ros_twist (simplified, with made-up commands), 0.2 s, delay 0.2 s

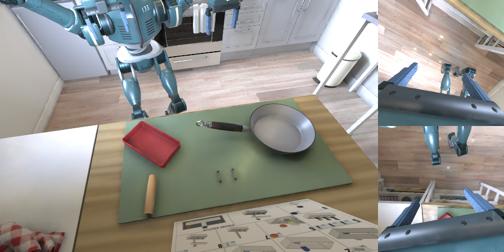R 326 -129 1099, 0 0 -100, 0 100 0, 110. L 435 296 1060, 0 0 -100, 0 -100 0, 110. Base. Camera 1101 -137 1415, -57 22 -79, 41 91 -4

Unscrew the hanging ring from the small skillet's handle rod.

right_twist: {linear: {x: 0.000, y: 0.000, z: 0.000}, angular: {x: 0.00, y: 0.00, z: 0.00}}
right_gripper: {position: 0.110}
left_twist: {linear: {x: 0.000, y: 0.000, z: 0.000}, angular: {x: 0.00, y: 0.00, z: 0.00}}
left_gripper: {position: 0.110}
cmd_vel: {linear: {x: 0.230, y: 0.020}, angular: {z: -0.46}}
